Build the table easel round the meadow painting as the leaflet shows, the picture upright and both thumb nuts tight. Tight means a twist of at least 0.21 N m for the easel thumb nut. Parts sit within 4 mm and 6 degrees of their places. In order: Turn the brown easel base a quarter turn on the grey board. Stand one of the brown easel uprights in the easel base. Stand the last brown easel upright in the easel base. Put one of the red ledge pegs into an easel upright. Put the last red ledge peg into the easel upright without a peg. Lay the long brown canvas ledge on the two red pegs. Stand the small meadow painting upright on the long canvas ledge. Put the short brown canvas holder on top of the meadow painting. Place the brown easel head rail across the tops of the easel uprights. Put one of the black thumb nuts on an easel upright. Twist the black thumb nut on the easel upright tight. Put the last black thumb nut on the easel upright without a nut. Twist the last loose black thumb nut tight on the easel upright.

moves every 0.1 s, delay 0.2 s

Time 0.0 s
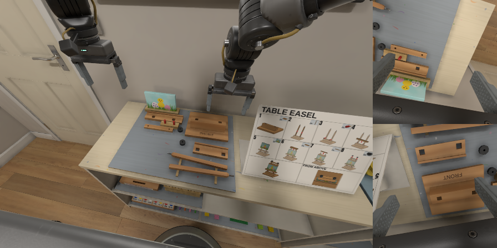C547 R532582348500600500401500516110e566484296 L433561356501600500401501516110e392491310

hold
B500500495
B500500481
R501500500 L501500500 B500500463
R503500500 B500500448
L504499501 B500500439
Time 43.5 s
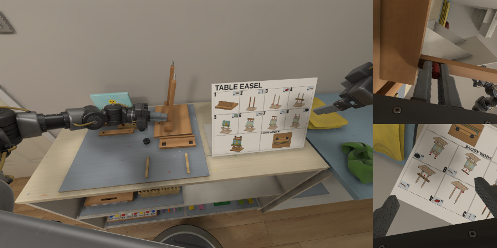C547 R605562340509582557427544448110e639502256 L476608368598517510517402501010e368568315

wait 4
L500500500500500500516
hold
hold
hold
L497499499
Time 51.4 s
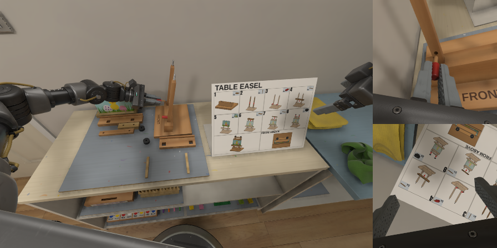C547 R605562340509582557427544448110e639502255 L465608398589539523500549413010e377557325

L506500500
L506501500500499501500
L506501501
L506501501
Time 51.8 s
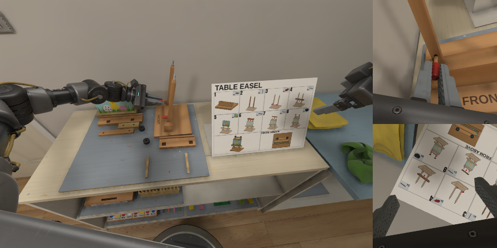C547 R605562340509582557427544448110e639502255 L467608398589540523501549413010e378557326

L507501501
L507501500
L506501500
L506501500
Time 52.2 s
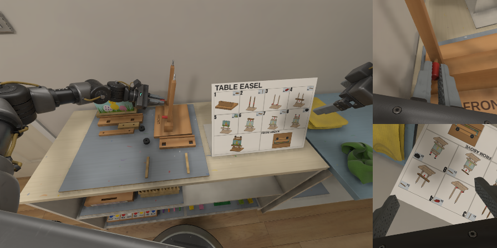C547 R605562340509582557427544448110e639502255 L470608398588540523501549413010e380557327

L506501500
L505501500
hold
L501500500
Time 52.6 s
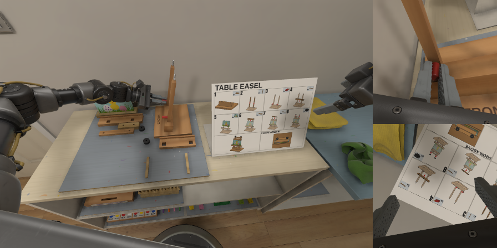C547 R605562340509582557427544448110e639502255 L472609398589540524501549413010e381558327

hold
hold
L501500500500500500515
hold
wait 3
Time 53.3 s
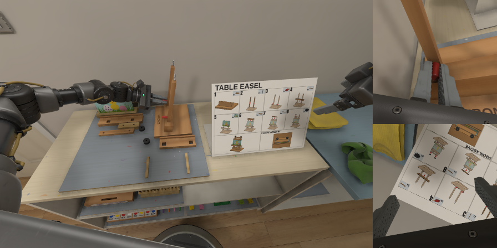C547 R605562340509582557427544448110e639502255 L472609398589540523501549413019e381558328

hold
L493497498
L481492495
L468483492498498501500
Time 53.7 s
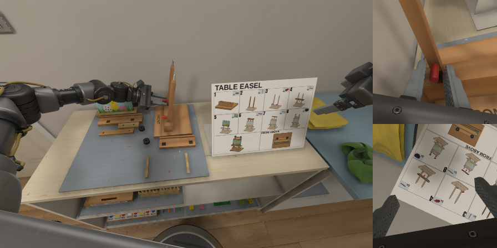C547 R605562340509582557427544448110e639502255 L472609398589540523501549413025e381557327

L462475490493495503500
L457470490489490504500
L452470488485486505500
L445475486483483506474e471472468
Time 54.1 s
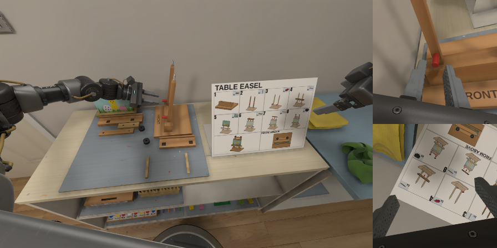C547 R605562340509582557427544448110e639502255 L457600395585545527506542409025e370550319

L441484484481482507500
L439498483481480507500
L440515483481479507500
L447531486482478507500
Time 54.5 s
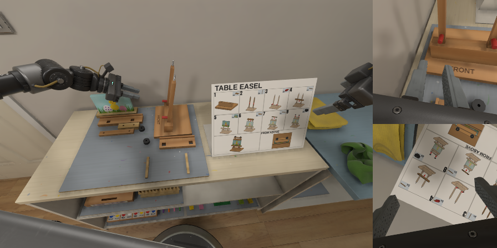C547 R605562340509582557427544448110e639502256 L434593389573559534527520406001e358542306

L459543489484480507500
L473548492486483506500
L485544496490487505500
L493531499494491503500
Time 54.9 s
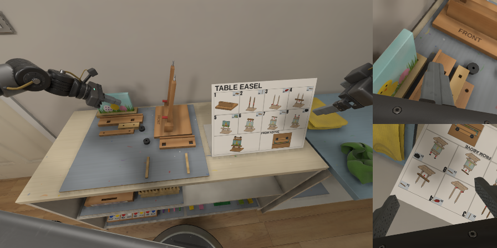C547 R605562340509582557427544448110e639502256 L417606384559572537550505413000e354544300

L498516499
hold
hold
L500499500
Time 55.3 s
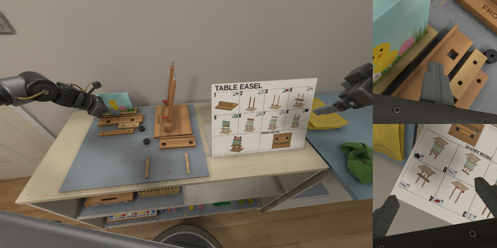C547 R605562340509582557427544448110e639502255 L415617383552577537558500419000e355547301

hold
hold
L500509500
L500518500500499501500
L500521500e503504504
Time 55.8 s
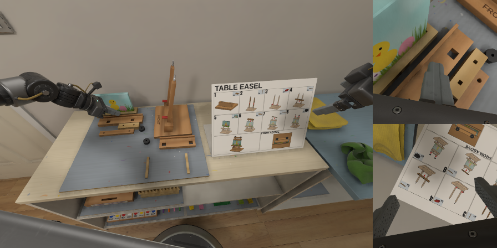C547 R605562340509582557427544448110e639502256 L415617383552576538558500419000e355547301

L500517500
L500511500
L500508500
hold
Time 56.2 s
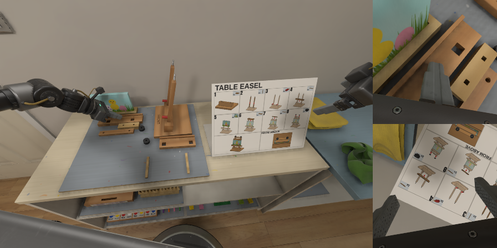C547 R605562340509582557427544448110e639502255 L415625383551577538559500419000e356548303

L499504500
L495503499
L490503499
L486503498
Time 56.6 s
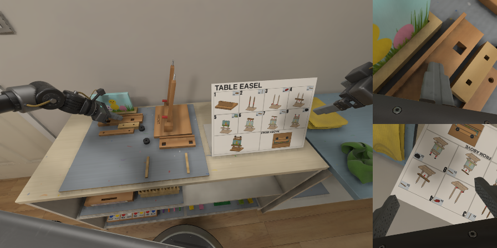C547 R605562340509582557427544448110e639502256 L414625384552577538559501419000e356549303

L485503498
L485503498
L486503498
L487503498
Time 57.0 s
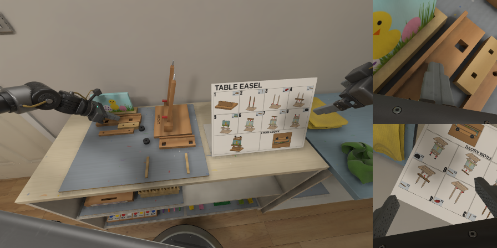C547 R605562340509582557427544448110e639502256 L409625383552576538559501419000e354549301

L486503498
L485503498
L486503498
L491503498
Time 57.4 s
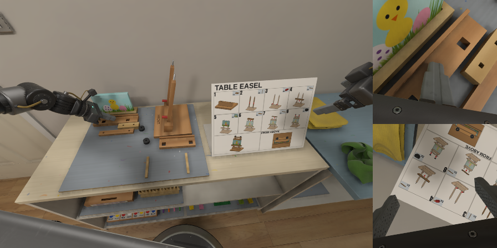C547 R605562340509582557427544448110e639502256 L405625383552576538559501419000e353549299

L496502499
L498493500
L499483500
L500475500
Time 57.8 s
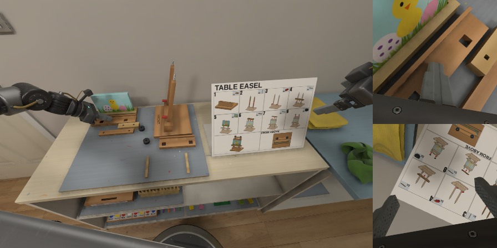C547 R605562340509582557427544448110e639502256 L402625382552577538559500419000e352549298

L501476499
L501485500
hold
hold
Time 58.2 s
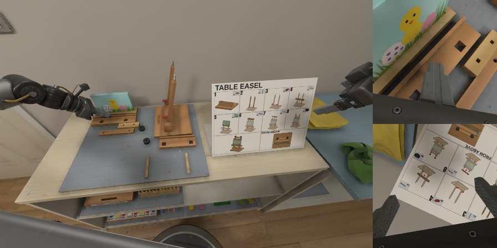C547 R605562340509582557427544448110e639502256 L402616382551577538559501419000e351546296

hold
hold
L504487501496495502500
L507476503492489505500
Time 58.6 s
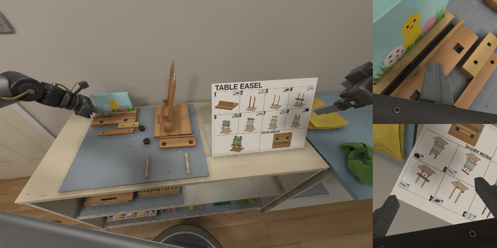C547 R605562340509582557427544448110e639502255 L402616382551577538559500419000e352546296

L510472504489482508500e514475518
L511480503487478510500
L508497502487477511500
L504516502489478511500
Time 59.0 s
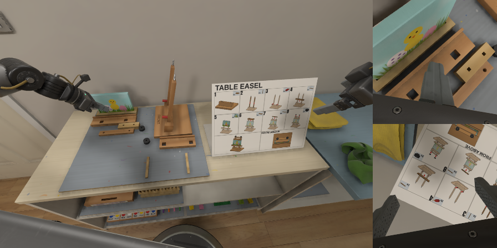C547 R605562340509582557427544448110e639502256 L405608383539585537573496431000e356538302

L500528501492482509500
L499528500495487506500
L498518499497493503500
hold
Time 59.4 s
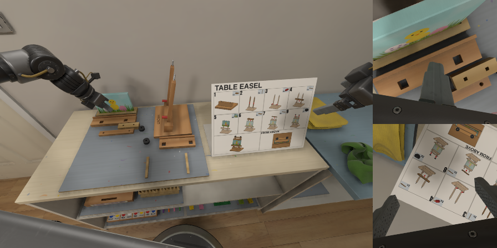C547 R605562340509582557427544448110e639502255 L406616384516594531590499456000e363537311

hold
hold
hold
L501509500
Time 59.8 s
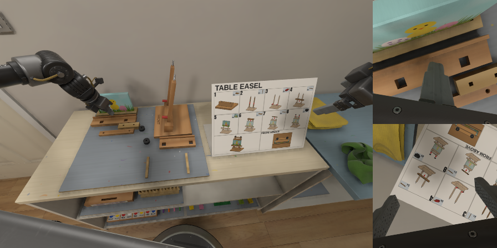C547 R605562340509582557427544448110e639502256 L406617384515594531591500458000e364538312

L501518500500499500500
L500521500
L500518501
L500512500
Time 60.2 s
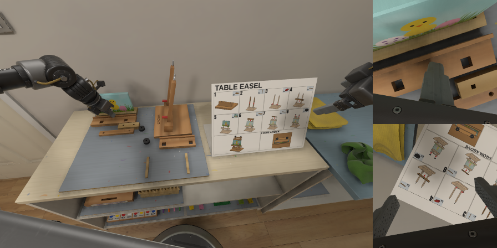C547 R605562340509582557427544448110e639502255 L406623384514594531591500459000e365540313

L501508499
hold
hold
L500502497
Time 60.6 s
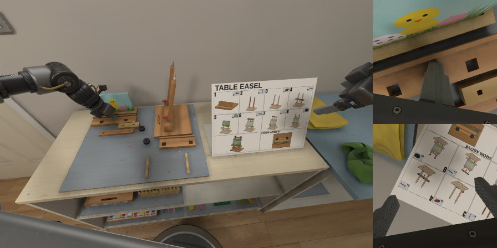C547 R605562340509582557427544448110e639502256 L406626384514594531591500459000e365542314

L500502494
L500502494
L500501496
L500492499
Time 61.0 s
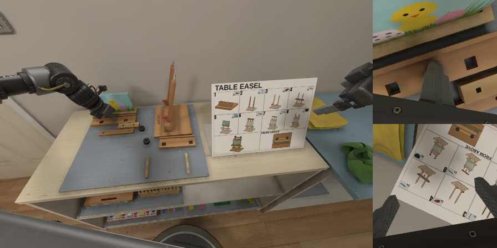C547 R605562340509582557427544448110e639502256 L406626382514594531591500459000e364542312

L500482500
L500475500e500485497
L500477499
L500485500
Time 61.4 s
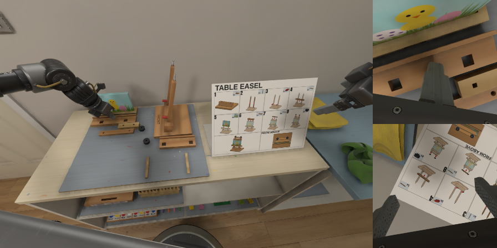C547 R605562340509582557427544448110e639501255 L406619382514594531591500459000e363539311

hold
hold
hold
hold
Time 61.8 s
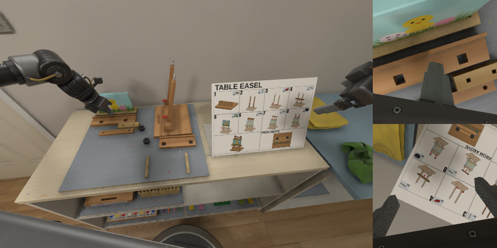C547 R605562340509582557427544448110e639501255 L406616382514594531591500459000e364536311

L491495489500507499540
L479491477500515498540
L466486470500523496540
L459483470500527495540
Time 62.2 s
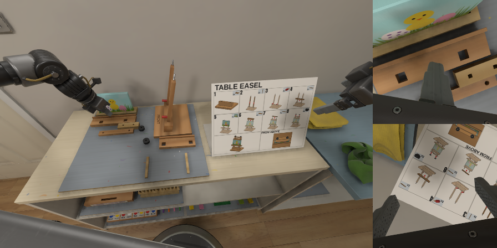C547 R605562340509582557427544448110e639501255 L402615378518594529587499450007e359537306

L457483477501529494537
L459485485502530494500
L464490496503531493500
L471497506504530492500
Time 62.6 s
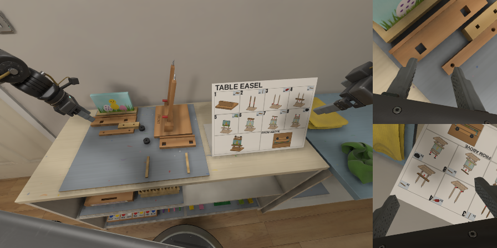C547 R605562340509582557427544448110e639502256 L386608368535591521560495421059e351539294

L481507517505528492500
L490514524506526492500
L499517525506521493500
L504517523506515495500
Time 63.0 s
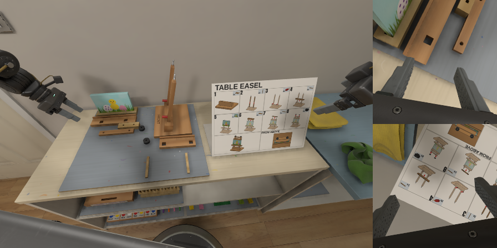C547 R605562340509582557427544448110e639502256 L377610374552585509524496403059e360537307

L503511513504508497500
L501504505
L500500500500501500500
hold
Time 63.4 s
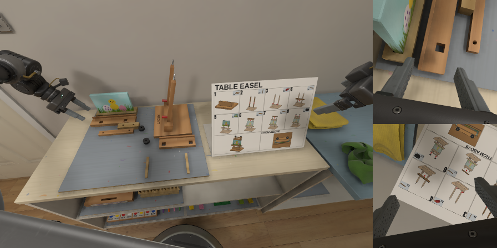C547 R605562340509582557427544448110e639501255 L378614379557582506510500400059e369540317

hold
hold
L502509499500499500500
L504517499
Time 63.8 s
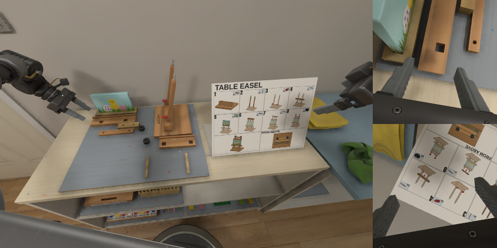C547 R605562340509582557427544448110e639501255 L378614380557582505509500400059e370540318

L505521499
L505519500
L505517500
L504515500
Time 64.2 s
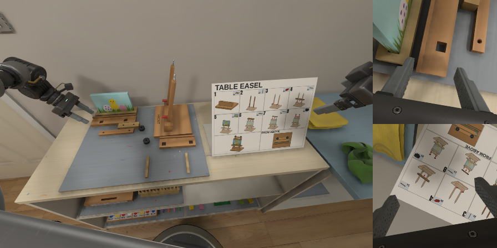C547 R605562340509582557427544448110e639502255 L380622379557582505510500400059e368545317

L504514500
L504514500
L503509501
hold
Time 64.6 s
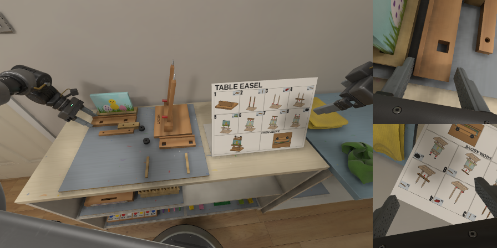C547 R605562340509582557427544448110e639502255 L381628379557582506510500400059e368548317

hold
L500499499500500500460
L500500500500500500460
L500500500500500500460
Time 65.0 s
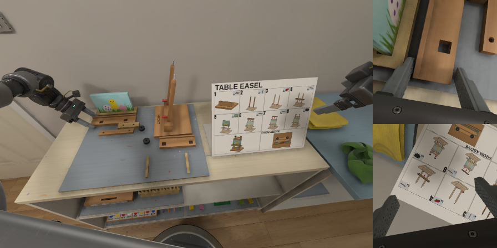C547 R605562340509582557427544448110e639502255 L382629379557582506510500400056e368549317

L500500500500500500490
L500500500500500500490
L500500500500500500490
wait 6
L500487500
L501472500
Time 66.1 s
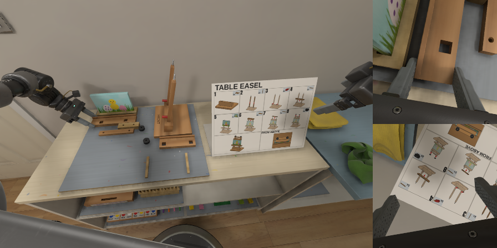C547 R605562340509582557427544448110e639502255 L382629379557582506510500400050e368549317

L506459499
L514454496
L526451494
L536451493500499499500
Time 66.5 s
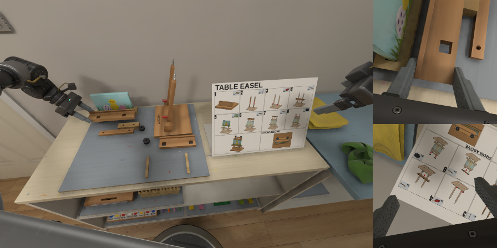C547 R605562340509582557427544448110e639501255 L384615379556582506510500401050e366540314

L542454492499496501500
L545457492499491503500
L546460493498483506500
L547462493497475508500e496485490
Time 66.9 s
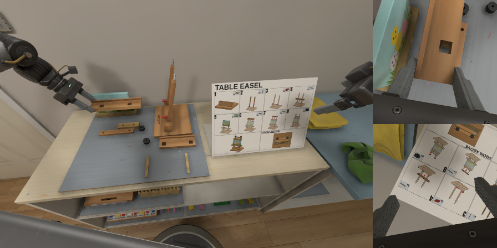C547 R605562340509582557427544448110e639501255 L402594376552585510520500402050e361533307

L547463493498472508500
L549463493499471508500
L549465493500471506500e522465511
L551465493502471505500e532452512
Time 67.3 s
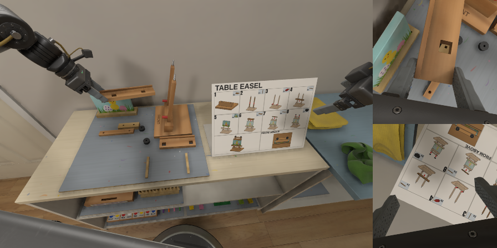C547 R605562340509582557427544448110e639502256 L419582373536590524552502415050e362526306

L551466492503472504500e542443511
L552466492504472504500e553441512
L552467492505471503500e564439508
L551469492507470502500e574439501
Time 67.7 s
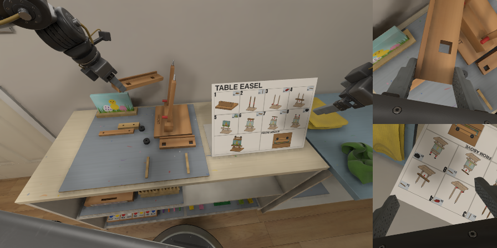C547 R605562340509582557427544448110e639502256 L440568370516591538581509443050e379504311

L550471492509470502500e582444496
L549473491511470501500e588451491
L547476491512471500500e589459484
L546478491512474500500e587469480
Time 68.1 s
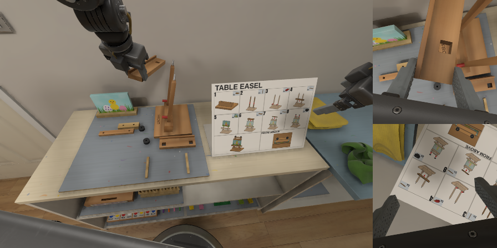C547 R605562340509582557427544448110e639502256 L460556367494586550597517483050e411481309

L548483490508484500500e573484483
L549490490e556495489
L538502492
L524512494
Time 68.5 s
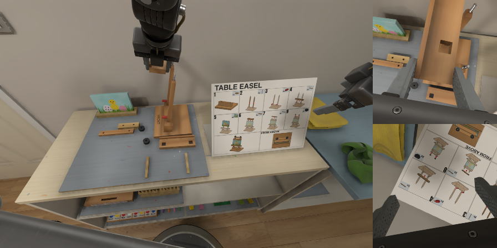C547 R605562340509582557427544448110e639502256 L479549363480580556598518510050e440473303

L510512497
hold
hold
L500499499
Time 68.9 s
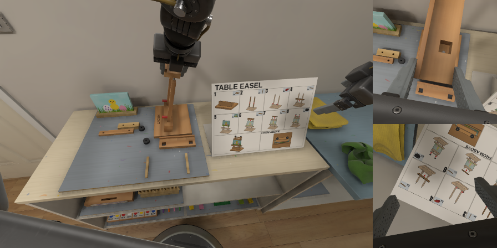C547 R605562340509582557427544448110e639502255 L486553362480581556598518509050e447474304

L500500500501499500500
L500500500
hold
hold
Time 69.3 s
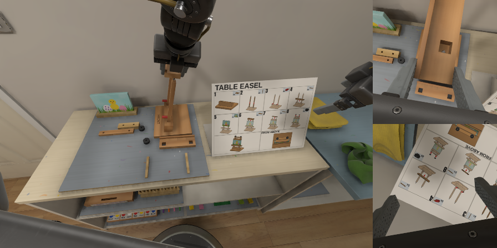C547 R605562340509582557427544448110e639502255 L486553362480580556598518510050e447474304

L500500499
L501502499500500500500
L501505500
L501506500
L500506500
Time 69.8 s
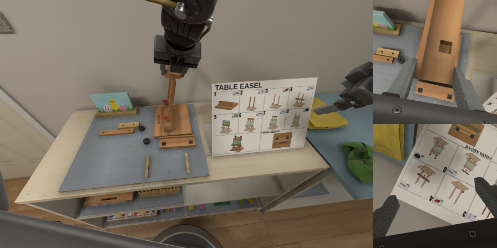C547 R605562340509582557427544448110e639502255 L487554361480581556598518510050e447475305

L499505499
L498505499500500500500
L498505500
L499506500
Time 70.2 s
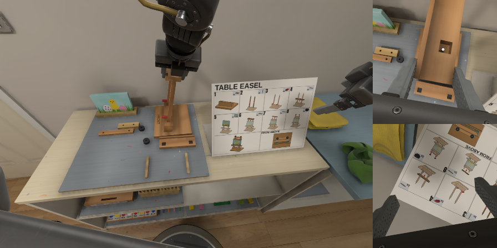C547 R605562340509582557427544448110e639502255 L486556361480581556598518510050e447476306

L499506500
L499505499
L499505499
L499505500
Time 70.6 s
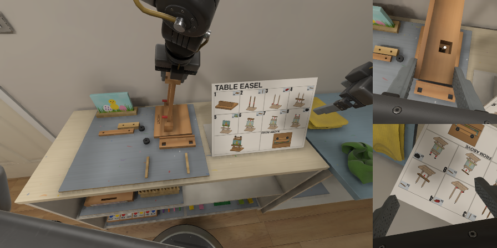C547 R605562340509582557427544448110e639502255 L486559361480581555598518510050e447477307

L499505500
L499505500
L498506499
L498506500
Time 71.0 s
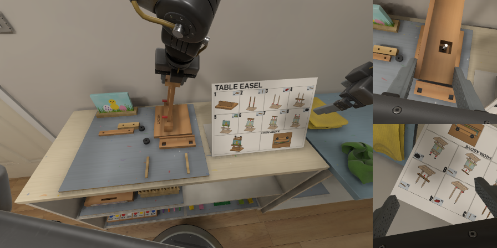C547 R605562340509582557427544448110e639502255 L486561361480581555598518510050e447478308

L499505500
L499503500
hold
L500500499
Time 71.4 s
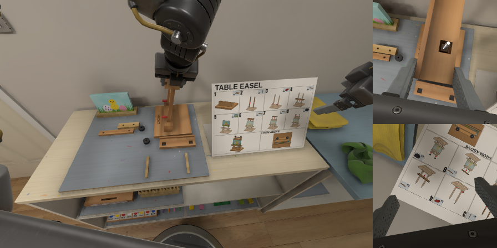C547 R605562340509582557427544448110e639502255 L485563361480581555598518510050e447479309

hold
hold
L497514500
L494528500
